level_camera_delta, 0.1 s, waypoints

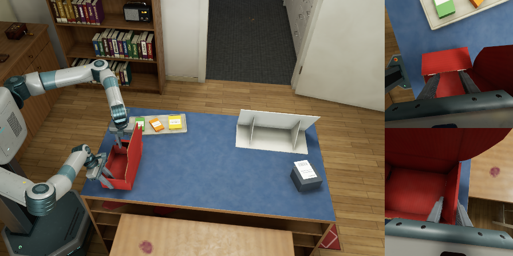R -412 1397 953, 42 91 -5, -11 0 -99, 34. L -360 1345 1165, 1 100 0, 99 -1 -11, 59. Base. Camera 1429, 0 72 70, 100 -1 0

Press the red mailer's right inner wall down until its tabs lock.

R500500495498500500490 L500508500499500501501 B500500500
